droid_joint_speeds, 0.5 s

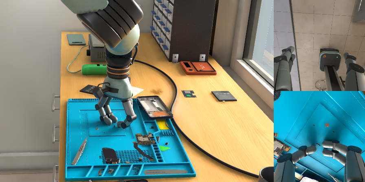R joints -17 47 82 49 -67 -48, 314 -529 4, 0 0 -100, 75 66 0, 13, tips 0 -16 130, 12 14 130, -12 14 130. L joints 25 0 82 0 -106 90, 544 237 142, 0 0 -100, 0 -100 0, 126, tips 0 75 145, 12 -74 147, -12 -74 147. Torso joints 796. Camera -802 -389 577, 91 -16 -38, -15 -99 6

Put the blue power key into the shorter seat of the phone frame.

[0.00, 0.00, 0.00, 0.00, 0.00, 0.00, 1.00, 0.000, 0.016, -0.002, 0.000, -0.017, -0.001, 0.000, -0.016, -0.001, 0.00, 0.00, 0.00, 0.00, 0.00, 0.00, 0.00, 0.000, 0.000, 0.000, 0.000, 0.000, 0.000, 0.000, 0.000, 0.000, 0.000]
